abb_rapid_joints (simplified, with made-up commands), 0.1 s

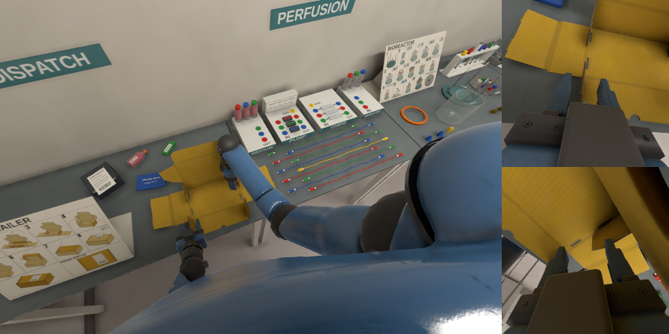R joints -15 18 79 1 -102 -47, 507 -97 866, -10 -1 -100, 88 -47 -8, 60. L joints -37 -28 104 -49 -40 65, 387 119 842, 81 0 -59, -1 -100 0, 42. Torso joints 758. Base. Camera 92 -22 1668, 49 -17 -86, -33 -94 0
T_ROB_R: MoveAbsJ [-15.0,17.9,78.7,1.1,-102.1,-46.8], v10, fine, tool0;
T_ROB_R: g_MoveTo 59.6;
T_ROB_L: MoveAbsJ [-37.0,-28.4,104.5,-49.4,-39.6,65.3], v10, fine, tool0;
T_ROB_L: g_MoveTo 42.3;
Set_torso [757.8];
Set_base [0.0,0.0,0.0];

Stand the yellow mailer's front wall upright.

T_ROB_R: MoveAbsJ [-14.8,18.1,77.6,1.4,-101.8,-47.1], v50, fine, tool0;
T_ROB_R: g_MoveTo 60.0;
T_ROB_L: MoveAbsJ [-40.6,-29.5,103.2,-57.9,-39.7,75.5], v400, fine, tool0;
T_ROB_L: g_MoveTo 8.3;
